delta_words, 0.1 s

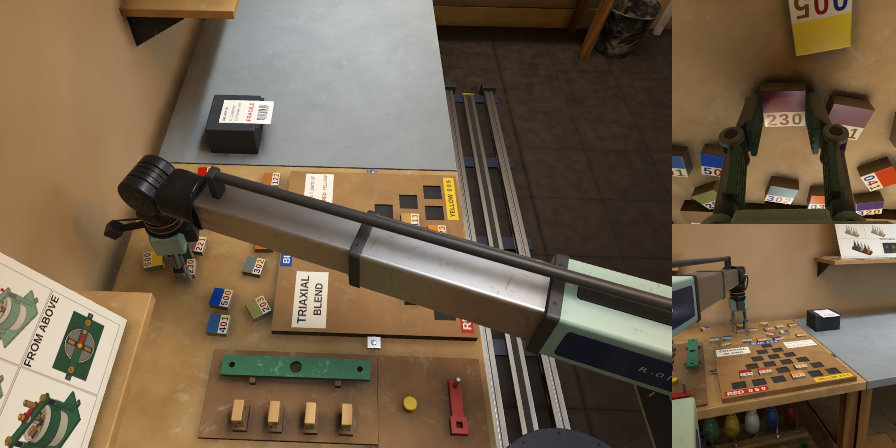R -284 821 525, 0 100 0, -10 0 100, 35. Base. Camera 842, 0 80 60, 100 0 0

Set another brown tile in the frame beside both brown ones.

R up 10 close 9 B500500500
